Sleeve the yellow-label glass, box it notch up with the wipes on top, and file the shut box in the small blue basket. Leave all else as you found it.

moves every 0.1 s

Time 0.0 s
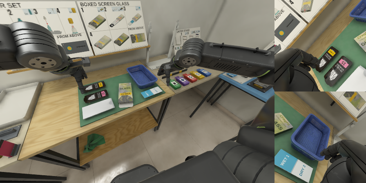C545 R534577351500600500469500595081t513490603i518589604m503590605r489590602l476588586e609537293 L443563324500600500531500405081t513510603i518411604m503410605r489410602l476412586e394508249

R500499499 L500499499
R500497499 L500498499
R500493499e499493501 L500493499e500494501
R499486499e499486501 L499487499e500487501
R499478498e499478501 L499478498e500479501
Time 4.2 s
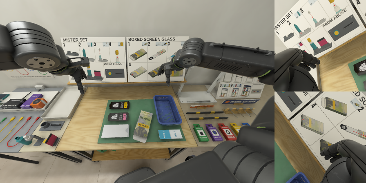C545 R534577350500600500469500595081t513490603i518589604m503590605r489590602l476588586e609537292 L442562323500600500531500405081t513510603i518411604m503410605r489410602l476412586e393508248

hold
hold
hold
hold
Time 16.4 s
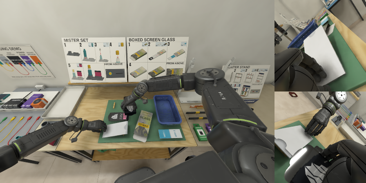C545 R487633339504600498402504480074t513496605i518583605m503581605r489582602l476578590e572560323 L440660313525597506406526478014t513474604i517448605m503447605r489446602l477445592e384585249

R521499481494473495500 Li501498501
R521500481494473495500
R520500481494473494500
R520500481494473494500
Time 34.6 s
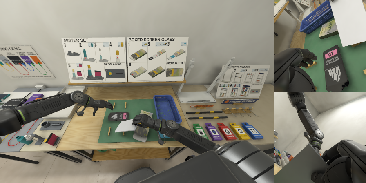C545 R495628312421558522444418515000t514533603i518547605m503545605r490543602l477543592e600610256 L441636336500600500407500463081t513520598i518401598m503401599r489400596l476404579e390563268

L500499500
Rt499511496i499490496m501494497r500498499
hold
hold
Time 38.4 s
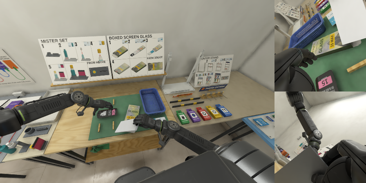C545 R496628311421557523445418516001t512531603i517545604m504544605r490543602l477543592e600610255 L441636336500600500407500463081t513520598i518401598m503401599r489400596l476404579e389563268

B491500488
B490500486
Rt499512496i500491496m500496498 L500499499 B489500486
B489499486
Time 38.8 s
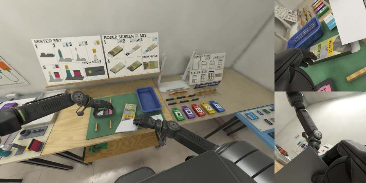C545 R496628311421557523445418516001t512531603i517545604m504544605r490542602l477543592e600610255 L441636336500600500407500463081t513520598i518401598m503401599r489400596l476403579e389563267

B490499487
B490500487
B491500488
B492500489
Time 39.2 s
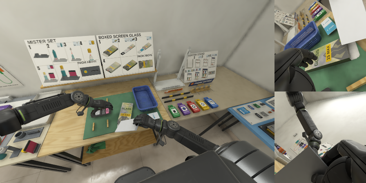C545 R496628311421557523445418516001t512531604i517545604m504544605r490542602l477543592e600610254 L441636336500600500407500463081t513520598i518401598m503401599r489400596l476403579e390563268

B493500491
B494500493
B496500495
B498500497
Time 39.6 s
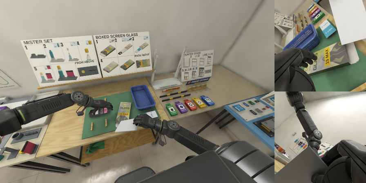C545 R496628311421557523445418516001t512531604i517545604m504544605r490542602l477543592e600610255 L441636336500600500407500463081t513520598i518401598m503401599r489400596l476403579e389563268

B499500498
Rt500513496r500499500 B497500496
B494500493
B492500490
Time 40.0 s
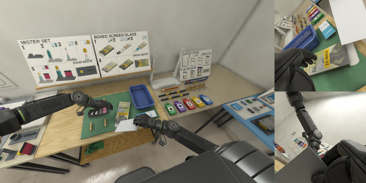C545 R496628311421557523445418516001t513531604i517545604m504544605r490543602l477543592e600610254 L441636336500600500407500463081t513520598i518401598m503401599r489400596l476404579e390563267

B492500490
B494500491
B497500495
hold
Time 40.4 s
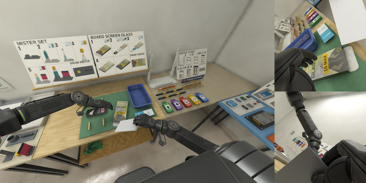C545 R496628312421557523445418516001t513531604i517545604m504544605r490543602l477543592e600610255 L441636336500600500407500463081t513520598i518401598m503401599r489400596l476403579e389563268

hold
hold
hold
hold
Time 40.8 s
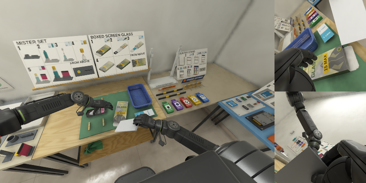C545 R496628311421557523445418516001t513531604i517545604m504544605r490543602l477543592e600610254 L441636336500600500407500463081t513520598i518401598m503401599r489400596l476403579e390563268

hold
hold
R502499498501503500500 L505502502501502500500
R504499495501506500500 L510505505502505500500
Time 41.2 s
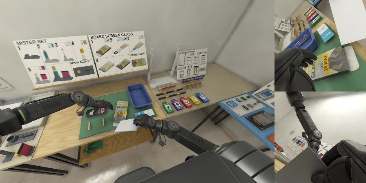C545 R496628311422557524445418516001t513531604i517545604m504544605r490543602l477543592e600610254 L442636336500600501407500464081t513520598i518401598m503401599r489400596l476403579e390563268

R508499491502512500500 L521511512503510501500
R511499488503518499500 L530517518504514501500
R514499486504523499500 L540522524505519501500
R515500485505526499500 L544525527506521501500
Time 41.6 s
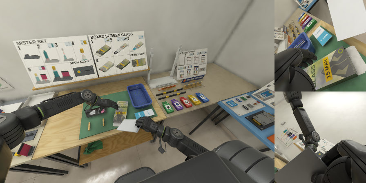C545 R499627308428557539448418524001t513531604i517545604m504544605r490543602l477543592e599611241 L450642342500600504402501478081t513520598i518401598m503401599r489400596l476403579e397569274

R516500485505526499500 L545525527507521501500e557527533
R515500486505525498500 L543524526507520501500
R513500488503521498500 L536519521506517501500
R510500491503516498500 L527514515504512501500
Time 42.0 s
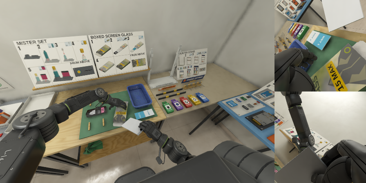C545 R504627305441555559454417532001t513531604i517545604m504544605r490543602l477543592e587611218 L463649351500599510400501499081t513520598i518401598m503401599r489400596l476403579e415577284

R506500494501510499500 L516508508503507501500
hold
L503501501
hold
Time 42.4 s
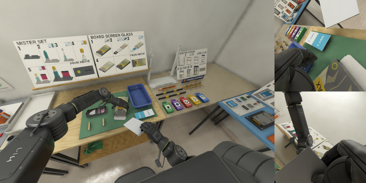C545 R505628305445555563456417534001t513531604i517545604m504544605r490543602l477543592e582610210 L466651352500599512400500503081t513520598i518401598m503401599r489400596l476403579e421579286

hold
hold
L500499503502500500500
L499499508505500500500
L498500516509500499500
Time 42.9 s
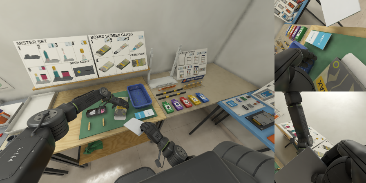C545 R505628305445555563456417535001t513531604i517545604m504544605r490543602l477543592e582610210 L466651354500599515400500503081t513520598i518401598m503401599r489400596l476403579e422579286

L498500522512500499500
L498500522511500499500
L499500518510500500500
hold
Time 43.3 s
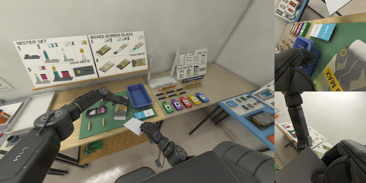C545 R505628304445556563456417535001t513531604i517545604m504544605r490543602l477543592e582610210 L465651361501597525400500503081t513520598i518401598m503401599r489400596l476403579e425581286

hold
L499499501
hold
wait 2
L499503499
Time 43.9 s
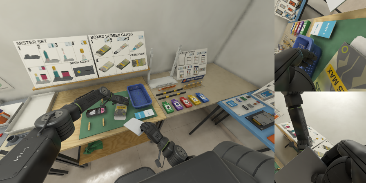C545 R505628304445555563456417535001t513531604i517545604m504544605r490543602l477543592e582610210 L465651362501596527400500503081t513520598i518401598m503401599r489400596l476403579e426581286

L499507499
L499514498
L500518498500499500500
Rt501513495i501492496m500497498r500498499 L500520498
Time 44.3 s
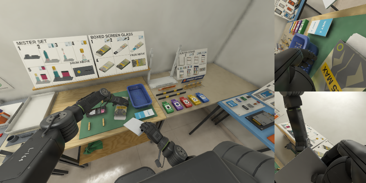C545 R505628305445556563456417535001t513531604i517545604m504544605r490543602l477543592e582610210 L465655362501596527400500503081t513520598i518401598m503401599r489400596l476403579e429584286

L500519498
L500516498
L500512498
Ri499493497
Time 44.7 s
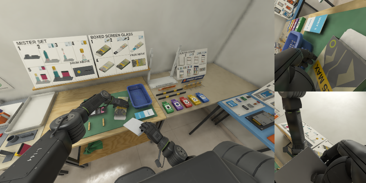C545 R505628304445555563456417535001t514532604i519545604m503544605r490543602l477543592e582610210 L465660362501596527400500502081t513520598i518401598m503401599r489400596l476403579e434587286

hold
L500501499
hold
hold
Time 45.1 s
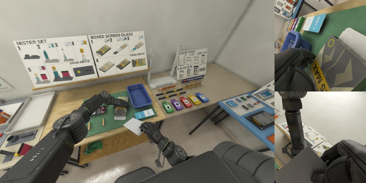C545 R505628305445555563456417535001t514532604i518546604m503544605r490543602l477543592e582610210 L465661362501596527400500502081t513520598i518401598m503401599r489400596l476403579e437587286

hold
hold
Lt500498502i500502502m500502502r500502501l500503502
Lt500492505i500508505m500508505r500507505l500508506
Lt500488506i500512507m500512506r500511506l500510507
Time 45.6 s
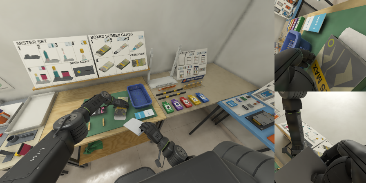C545 R505628305445555563456417535001t514532604i518546604m503544605r490543602l477543592e582610210 L465661362501596527400500502081t513519600i518403600m503403601r489402597l477408583e437587286

Li500506503m500512504r500511505l500507505
Lt500496502i500500499m500505502r500505502
Lt501492503i500505502m500499500r500498500
Lt501487504i500506503m500500499r500502501
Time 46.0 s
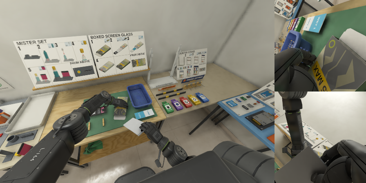C545 R505628305445555563456417535001t514532604i518546604m503544605r490543602l477543592e582610210 L465661362501596527400500502081t512515602i518406602m503409605r489409601l477415587e437587287

Li500507503m500501500r501500500
Rt499512496i499491497m500497499 Lm500503500r500502501
Lt500490503
hold
